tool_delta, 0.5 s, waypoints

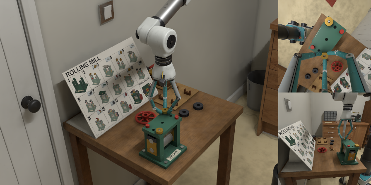R 51 810 1137, 0 100 0, -81 0 59, 21, tips 0 -17 199, 15 8 199, -15 9 199. Base. Camera 972, -3 54 84, 100 6 0

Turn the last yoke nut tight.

R501500499500500657484t500513496i485491494m513489494 B500500500
